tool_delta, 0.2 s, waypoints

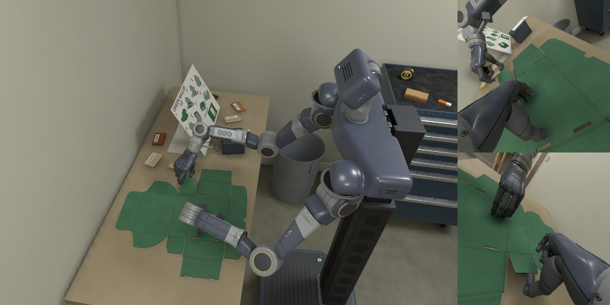R -163 1198 1115, -10 98 -16, -50 -19 -85, 30, tips 15 16 107, 16 78 108, 6 43 74, -10 40 66, -22 39 59. L -83 1224 906, -1 100 1, -10 1 -100, 74, tips 15 -2 124, 21 -91 125, 4 -91 125, -12 -92 122, -27 -92 108. Base. Camera 1241, 1 68 74, 100 -2 0

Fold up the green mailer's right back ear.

R497495504500501501499t501500500i500499500m500500499r499500500l501500500 L501500510500501501498t499495500i500501500m499495502r500500500l500498500 B500500500
